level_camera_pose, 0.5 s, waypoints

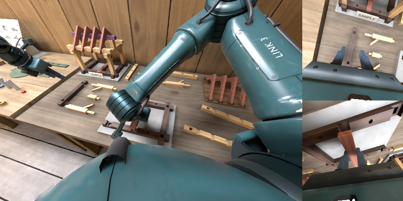R -57 368 249, 3 88 48, -96 -10 25, 23. L -482 300 438, 11 88 46, 97 0 -25, 44. Base. Head -15 48. Camera 443, 0 74 67, 100 0 0
R486592312503588548404490525023 L380575359511588546597500475044 B500500500 E500500

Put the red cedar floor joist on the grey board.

R486594313503588548404490525000
